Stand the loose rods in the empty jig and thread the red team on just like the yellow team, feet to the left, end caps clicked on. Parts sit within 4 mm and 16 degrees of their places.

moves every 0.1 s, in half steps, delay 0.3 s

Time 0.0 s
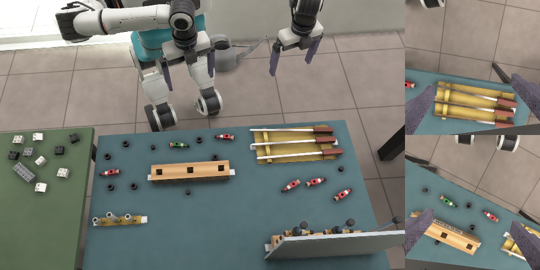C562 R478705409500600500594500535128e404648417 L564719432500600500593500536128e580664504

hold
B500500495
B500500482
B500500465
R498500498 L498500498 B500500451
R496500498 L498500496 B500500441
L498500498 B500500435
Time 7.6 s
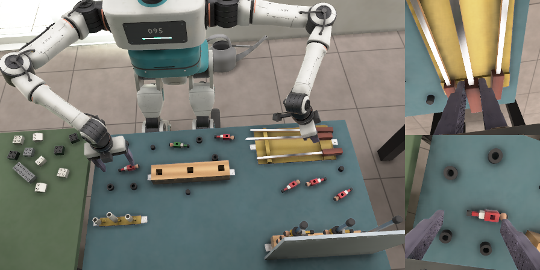C562 R406770364500600500598500519095e348681407 L592768389545589502496500600021e585688455

L391476476497500532500
L391476476498498534500
L393476475498500536500
L393476473498500538500e489490475
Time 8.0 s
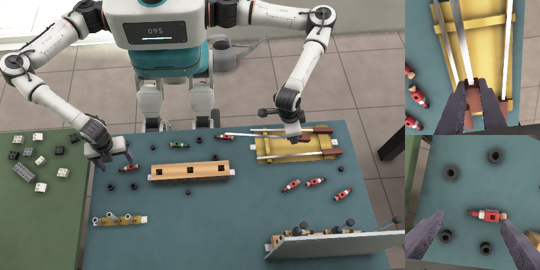C562 R406770364500600500598500519095e348681407 L566760383524597501496500600021e583685449

L393478475498500538500e489488477
L393480475498500536500
L395484475496500537500
L395488477496500537500
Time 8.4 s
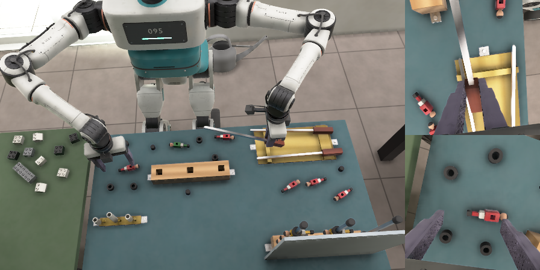C562 R406771364500600500598500519095e348681407 L542755378497600500495499600021e581683443

L395492477498500536500
L395494475498500538500
L393496475496500539500
L391498476496498537500e483516470
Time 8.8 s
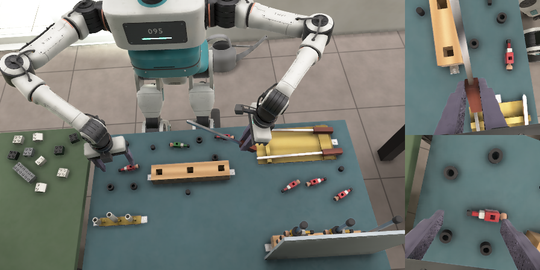C562 R406770364500600500598500519095e348681407 L521752373473596499495500600021e578683437

L391500474498498534500e478518464
L391502476498500534500e476526462
L393504475495500533500
L395502475497500530500
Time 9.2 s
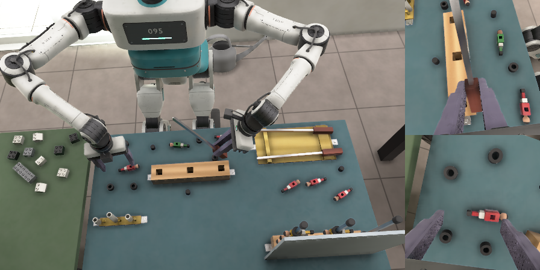C562 R406770364500600500598500519095e348681407 L494750368445583498495499600021e575687430

L393502475497500530500
L395504475497498526500
L405504480498498522500
L420506482498500518500
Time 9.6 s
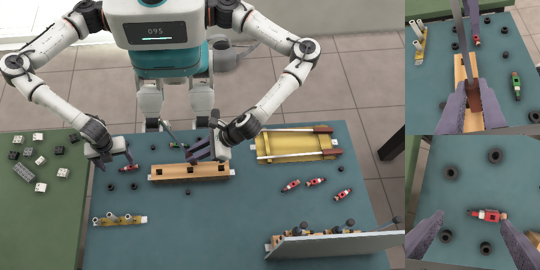C562 R406770364500600500598500519095e348681407 L470751363426567497496499600021e568694421

L440512488497500512500
L459514494499500508500
L479508496e487506491
hold
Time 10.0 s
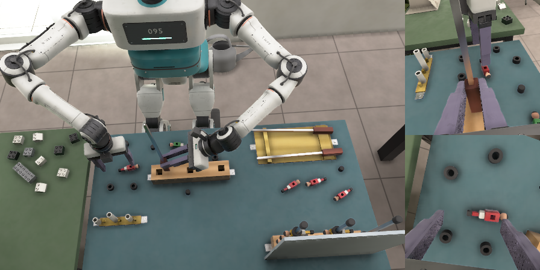C562 R406770364500600500598500519095e348681407 L448752358415553497496499600021e558703413

hold
hold
hold
L500508502
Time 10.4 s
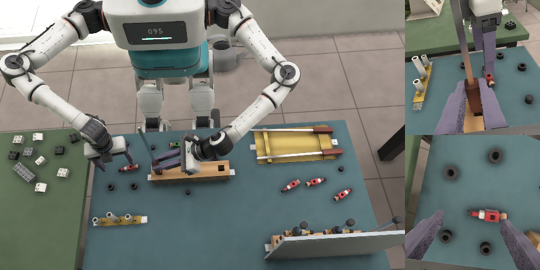C562 R406771364500600500598500519095e348682407 L443754357413550496496500600021e554705411

L502516504
L502518502
L502520500
L500530500
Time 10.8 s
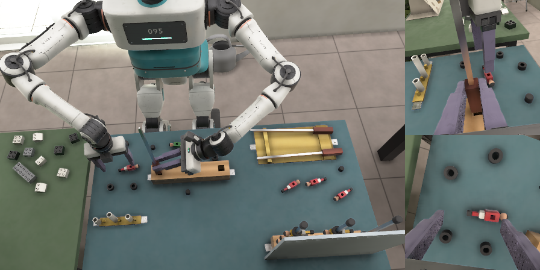C562 R406770364500600500598500519095e348681407 L443755358413550496496500600021e554706411

L500546502500498498500
L500544500
L500538500500500498500
L502522500
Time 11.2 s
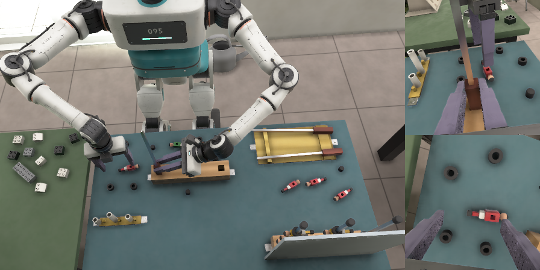C562 R406770364500600500598500519095e348681407 L443761358413550496496500600021e554709412

hold
hold
R519502504500498500500 L502504500500500498513
R535502508500496500500e523494487 L502502500
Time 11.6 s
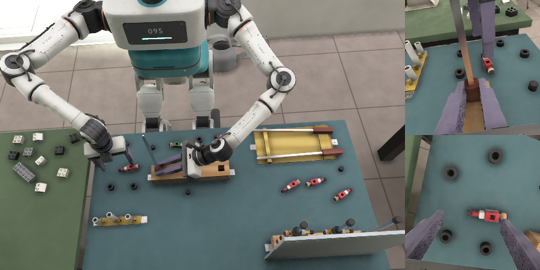C562 R406770364500600500598500519095e348681407 L443766358413550496495500600021e552713412

R537504508500496500500
R527506507500496500500 L502500500500500500500
R515506504 L502500500
L504498500
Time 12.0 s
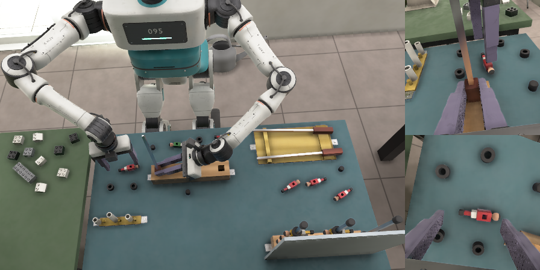C562 R410771365500600500598500521095e350681406 L443766358413550496495500600021e552713412

L520494502
L539488504
L545490503500500498500
L539492504500500496500
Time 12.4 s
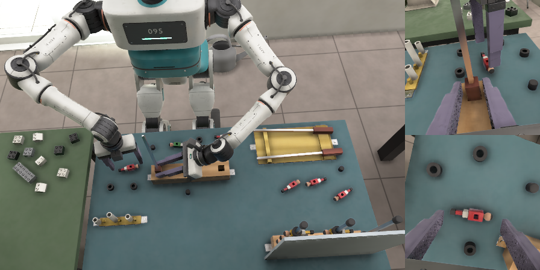C562 R413772366500600500597500522095e353681404 L444766358413550496495500600034e553713412

L522496502
hold
L500500500
hold
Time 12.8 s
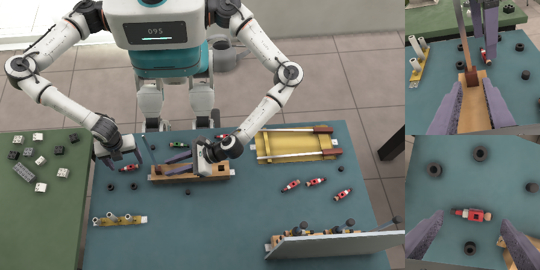C562 R413772366500600500597500522095e353681404 L453764358414552495495500600034e558711416

R500504500 L504500502500500498500
R500524500 L530502503501500494500
R500546500500500498500 L559500508501500490500
R500548500 L586500513500500484500e539464528
R498540500500500500460 L602502515502500480500e544456536
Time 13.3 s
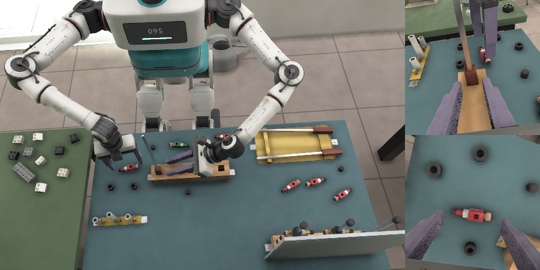C562 R413772366500600500597500522095e353681404 L453764359415552496495500600034e559710416

R500524500500500500460 L610502516503500475500
R500510500500500500460 L612502516503500472500
R502502500500500500460 L612502516503500470500
R500500500500500500490 L612502516503500470500
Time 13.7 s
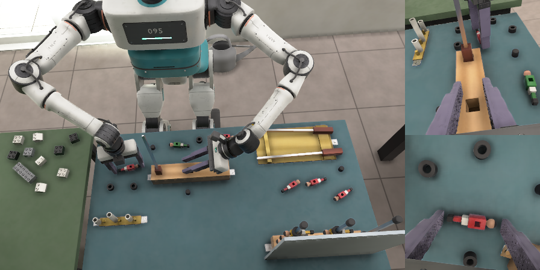C562 R413781366500600500597500522095e354686403 L471764361421561495495501600034e567703422

R500500500500500500490 L614502516503500468500
R500498500500500500490 L614502516502500466500
R500482500500504500500 L614502516504500465500e517470526
R500468500500510500500 L616502516504500463500
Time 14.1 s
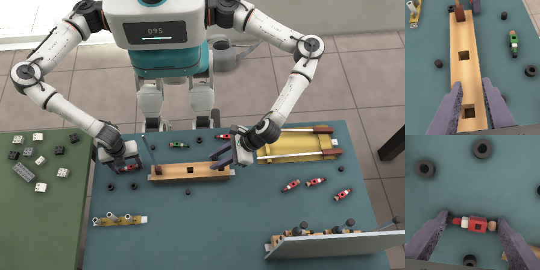C562 R413783366500600500597499522082e354687403 L496765364437577496494500600034e575696431

R500474500500520500500 L616502516504500463500
R500488500500532500500 L616502516504500463500
R500496500500536500500 L616502516502500464500
R498496500500536500500 L616502516502500464500
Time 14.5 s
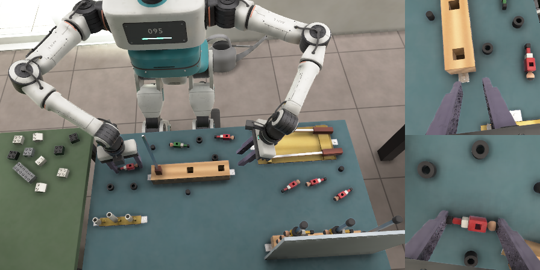C562 R413779366500600500598500519082e353685404 L522765367459591497494500600034e579690437

R498496498500536500500 L617502518504500463500
R500496498500536500500 L616500516504500465500
R500496500500536500500e504490500 L616500516503500468500e508494515
R500496500500536500500 L616502516503498468500e506494517
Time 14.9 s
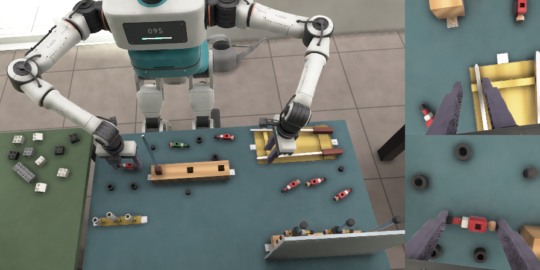C562 R413777366500600500600500493082e353684404 L548765370485599499494500600034e581688442

R500498500500536500500 L614502516503500470500e506498517
R500498500500536500500 L612502516503500474500e504498516
R500498500500536500500 L602500513502500478500
R498498500500536500500 L590502510500500480500
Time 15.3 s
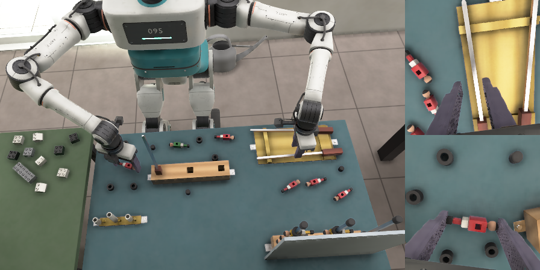C562 R413776366500600500595500469082e353683404 L571765373507600500493500600034e583687446

R498496500500536500500 L565510509500500486500
R500496500500536500500 L539516506501500492500
R500498500502536500500 L518512502
R498498500502536500500 L506504499500500498500
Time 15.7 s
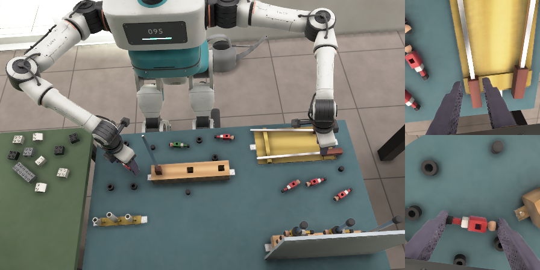C562 R413776366500600500581500441082e353683404 L597766376527596502493500600034e584688449

R498498500500536500500 L500500500
R498498500498536500500
R498498500500536500500
R498498500500536500500e502490500
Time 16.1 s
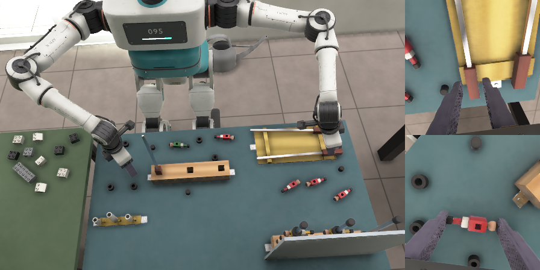C562 R412775366500600501561500421082e353682404 L603768377531595502493500600034e584688449

R498498500500536500500
R498498502500536500500
R498500502500536500500
R498498500500536500500
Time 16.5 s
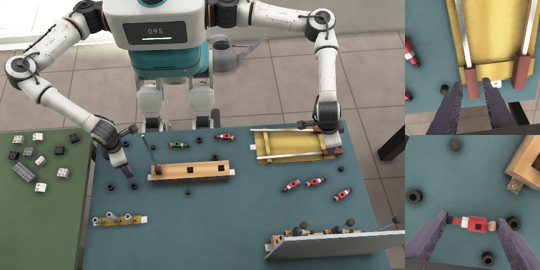C562 R412775366500600500536500407082e353681404 L602768377531595502493500600034e584688449

R498500500500536500500
R496500498500536500500
R498502498500536500500
R500502498500536500500
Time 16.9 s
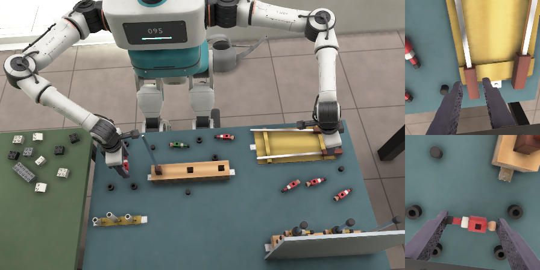C562 R412775366500600500509500400082e352680404 L602768377531595502493500600034e584688449

R502502500500536500500
R502502500500536500500
R502502498500536500500
R502502498500534500500e508492497
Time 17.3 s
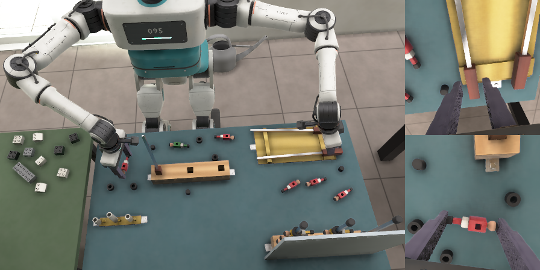C562 R411775366500600500484500401082e352681405 L602768377531595502493500600034e584688449

R502502498500532500500
R502502498500530500500
R504506498500522500500
R506508497500514500500
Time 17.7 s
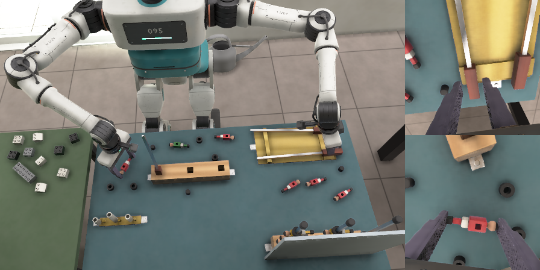C562 R412775366500600500457500409082e353680404 L602768377531595502493500600034e584688449

R504504498
hold
hold
R500512500 L500526498
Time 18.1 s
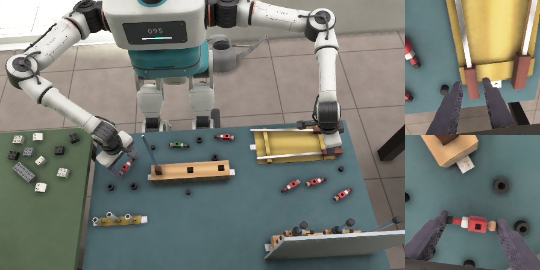C562 R412777365500600500440500420082e354680403 L602768377531595502493500600034e584688449

R500522500 L500550496
R500526500 L498552496500502500500
R500524500500500500510 L498540498500502500466
R500516500 L500524500
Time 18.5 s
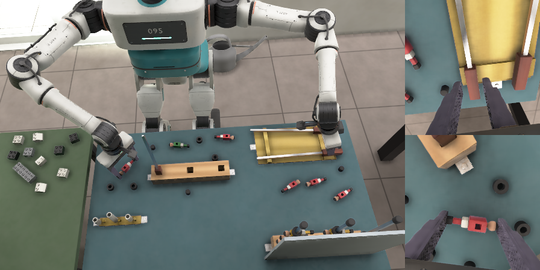C562 R412778365500600500439500421082e355681403 L602770377531595502493500600034e584688449

L500510500
hold
R500500500
hold
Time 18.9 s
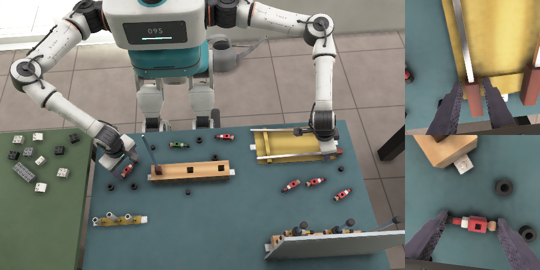C562 R413782365500600500439500420082e356683403 L602779377531595502494499600034e583690446

R500496500 L500496500
R498476504500500498500 L498472500
R497456510495496494500 L488448497498500502500
R494456523490490485500 L455442493499500512500
